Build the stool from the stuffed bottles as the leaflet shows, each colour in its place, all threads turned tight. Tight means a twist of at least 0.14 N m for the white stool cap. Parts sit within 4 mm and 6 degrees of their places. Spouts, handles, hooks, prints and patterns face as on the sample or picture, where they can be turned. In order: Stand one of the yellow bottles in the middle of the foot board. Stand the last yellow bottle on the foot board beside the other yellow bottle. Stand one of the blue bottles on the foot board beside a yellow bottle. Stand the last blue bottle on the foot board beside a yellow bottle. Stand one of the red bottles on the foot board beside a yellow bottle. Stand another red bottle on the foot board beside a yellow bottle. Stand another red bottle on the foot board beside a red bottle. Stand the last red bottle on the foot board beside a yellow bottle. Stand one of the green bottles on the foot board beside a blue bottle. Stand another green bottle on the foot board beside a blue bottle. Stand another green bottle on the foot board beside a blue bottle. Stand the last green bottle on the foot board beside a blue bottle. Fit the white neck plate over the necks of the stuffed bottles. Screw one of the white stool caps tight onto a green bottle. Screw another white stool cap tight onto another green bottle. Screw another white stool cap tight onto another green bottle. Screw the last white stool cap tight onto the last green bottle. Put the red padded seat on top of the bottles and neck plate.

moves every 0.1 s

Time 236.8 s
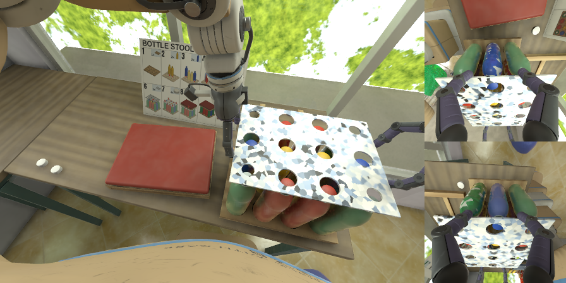C555 R594584293481598505477500403083t500450646i500549647e633509243 L513584312519598496523500597084t500551646i500450647e447507307 E507555

R494498491 L503499489
Ri500502500 L503498493
Rt500500501
hold
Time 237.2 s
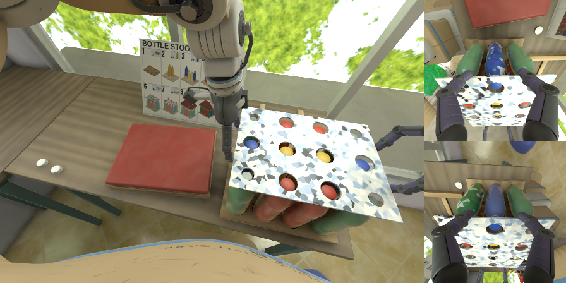C555 R593584292480598505477500403084t500450646i500550647e634509242 L513584311519598496523500597084t500551646i500450647e446507307 E507555

Ri500501499
R494498499
R495500499 L504500497
R495503499i500502500 L504503497
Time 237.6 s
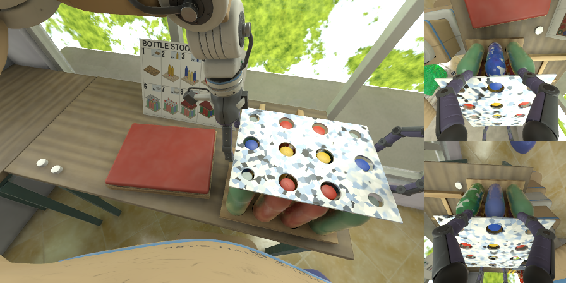C555 R593585291480598505477500403084t500449647i500550646e634510241 L513585310519598495523500597084t500551646i500450647e446507307 E507555

R495504500t500500499 L504505497
R495505500 L503505497
R495505500 L503505497
R494505500 L503505497
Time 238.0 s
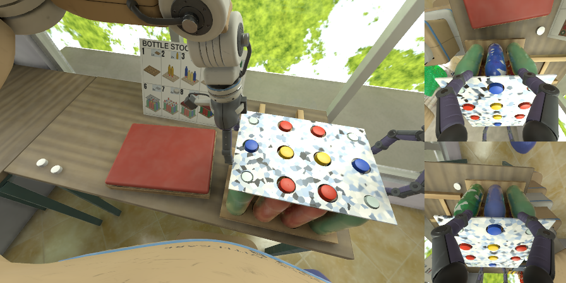C555 R593588291480598505477500403084t500450646i500550646e634511242 L513588310519598495523500597084t500551646i500450647e446509308 E507555

R495504500 L504504497
R495503500 L504503497
R495501500 L504501497
hold
